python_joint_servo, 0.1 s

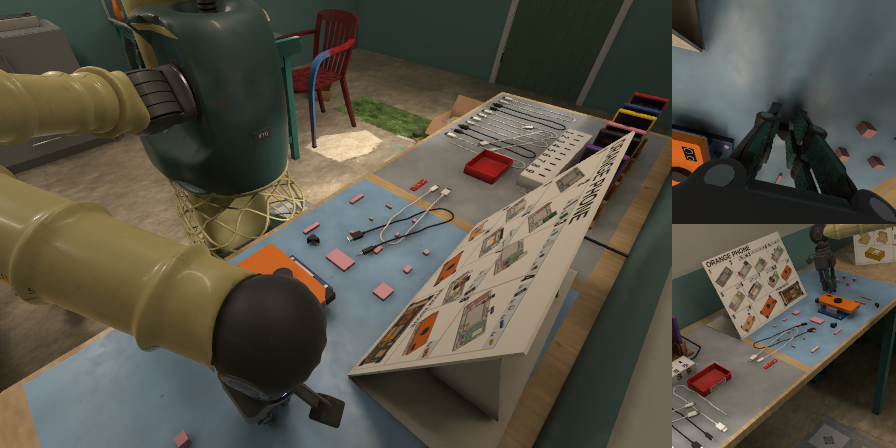R joints 124 48 47 88 -60 -89 28, 756 -393 28, -26 0 -97, 0 -100 1, 17. Torso joints 418. Base. Camera 947 -449 480, -53 52 -67, 70 71 -1
arm.servo_j([2.170, 0.836, 0.825, 1.540, -1.041, -1.560, 0.492])
arm.gripper.move(0.017)
torso.move(0.418)
base.move(0.000, 0.000, 0.000)

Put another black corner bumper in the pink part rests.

arm.servo_j([2.169, 0.836, 0.825, 1.540, -1.041, -1.559, 0.493])
arm.gripper.move(0.027)
